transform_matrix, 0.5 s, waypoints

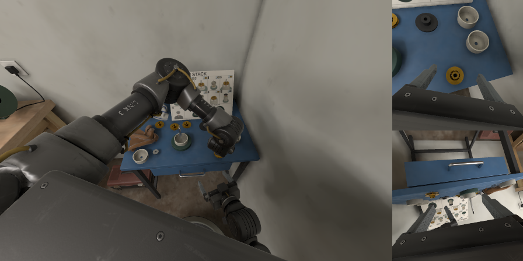R 346 19 870, 67 57 -47, -65 76 0, 110. L 521 17 880, 55 -3 -84, -5 -100 0, 94. Base. Head 18 50. Camera 123 24 1455, 61 20 -77, 31 -95 0
right matrix: -0.360 -0.647 0.672 0.346 -0.301 0.762 0.573 0.019 -0.883 0.004 -0.469 0.870; gripper: 0.110
left matrix: 0.834 -0.045 0.549 0.521 -0.037 -0.999 -0.026 0.017 0.550 0.001 -0.835 0.880; gripper: 0.094
base: 0.000 0.000 0.000
head: 0.313 0.874

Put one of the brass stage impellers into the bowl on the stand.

left matrix: 0.837 -0.045 0.545 0.522 -0.037 -0.999 -0.026 0.017 0.546 0.001 -0.838 0.853; gripper: 0.079
